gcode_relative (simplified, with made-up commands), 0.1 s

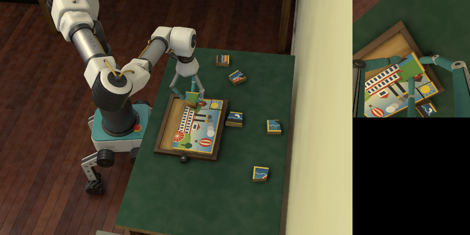R 394 -253 58, 1 0 -100, 97 25 1, 49, tips 0 -32 199, 23 14 199, -29 18 199. Base. Camera 470 -1375 1354, -8 62 -78, 99 0 -10

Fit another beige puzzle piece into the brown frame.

G91 G1 X0.0 Y0.0 Z0.0 A0.0 B0.0 C0.0 S34.3
